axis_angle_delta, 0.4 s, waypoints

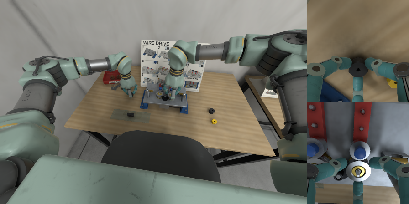R 495 -38 102, 0 0 -100, -44 -90 0, 41, tips 0 -28 146, 25 15 146, -24 14 146. L 533 223 23, 0 0 -100, 18 98 0, 26, tips 0 21 145, 18 -10 145, -18 -10 145. Base. Camera 101 11 542, 59 8 -80, 14 -99 0

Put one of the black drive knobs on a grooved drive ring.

right position: 2.2 -1.3 3.9; rotation: -0.01 0.00 1.00 6.1; gripper: 4.7; thumb: 0.0 -0.3 0.0; index: 0.2 0.2 0.0; middle: -0.3 0.2 0.0
left position: 0.0 0.0 0.0; gripper: 1.0; thumb: 0.0 -2.4 -1.3; index: -2.9 1.6 -2.0; middle: 2.9 1.6 -1.9
